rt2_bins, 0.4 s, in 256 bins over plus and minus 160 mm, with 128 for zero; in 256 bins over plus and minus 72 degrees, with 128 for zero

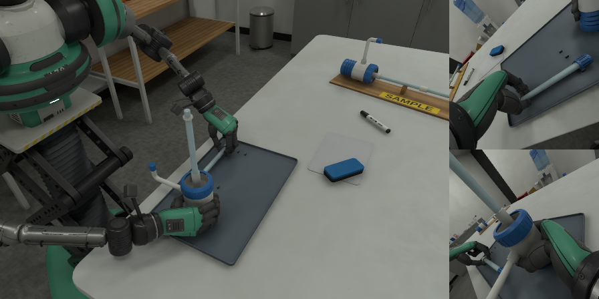R 491 34 51, -16 95 -28, 98 18 4, 41, tips 16 19 122, 21 77 124, 5 73 125, -11 79 122, -27 84 109. L 421 251 19, 1 0 -100, -100 0 -1, 7, tips 15 -36 124, 24 -58 126, 8 -58 125, -10 -40 60, -21 -40 54. Base. Camera 858 -426 667, -42 66 -63, 86 51 -4

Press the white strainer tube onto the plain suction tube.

0 128 128 128 128 128 128 185 128 128 128 128 128 128 128 128 128 128 128 128 128 128 128 128 128 142 128 128 128 255 128 130 130 128 128 128 128 127 129 128 128 127 128 127 126 128 128 128
